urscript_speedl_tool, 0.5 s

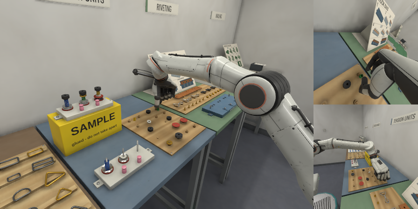R 33 408 867, 0 100 0, 29 0 96, 13, tips 24 42 154, 24 92 157, 9 61 105, -14 57 94, -30 55 84. Camera 441, 2 42 91, 100 -5 0

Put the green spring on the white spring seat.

speedl(in_tool([0.005, 0.000, 0.055, 0.00, 0.00, 0.00]), a=5)
rq_move(239)
set_thumb([0.000, 0.003, 0.001])
set_index([0.000, -0.003, 0.003])
set_middle([0.001, 0.000, 0.002])
set_ring([0.000, 0.000, -0.001])
set_little([-0.001, 0.002, 0.000])
